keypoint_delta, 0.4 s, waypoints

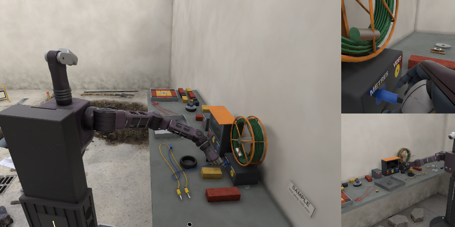R 313 727 914, 66 75 -2, 13 -14 -98, 28, tips 13 11 104, 12 67 105, 5 36 61, -8 33 54, -18 33 49. Base. Camera 776, 2 43 90, 100 -4 0

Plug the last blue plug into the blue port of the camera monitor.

R481449466492499518502502528t500499500i500500500m500500500r500501501l500500501 B500500500
